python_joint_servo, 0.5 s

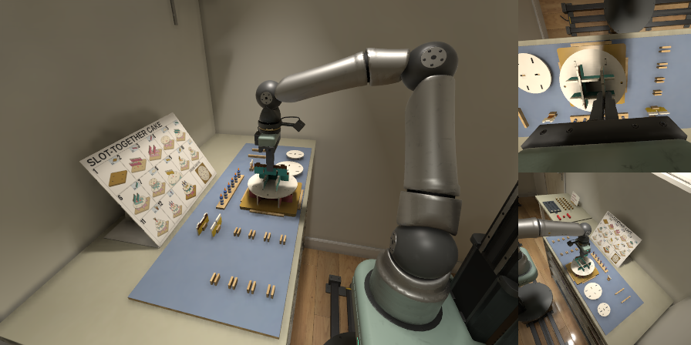R joints 96 31 84 106 -32 74 -3, 408 -241 148, 0 1 -100, 0 100 1, 3. Torso joints 420. Base. Camera 275 419 518, 22 -84 -50, -97 -23 -3
arm.servo_j([1.679, 0.547, 1.465, 1.845, -0.564, 1.283, -0.054])
arm.gripper.move(0.003)
torso.move(0.420)
base.move(0.000, 0.000, 0.000)

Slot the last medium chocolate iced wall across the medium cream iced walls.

arm.servo_j([1.669, 0.556, 1.439, 1.857, -0.577, 1.260, -0.039])
arm.gripper.move(0.000)
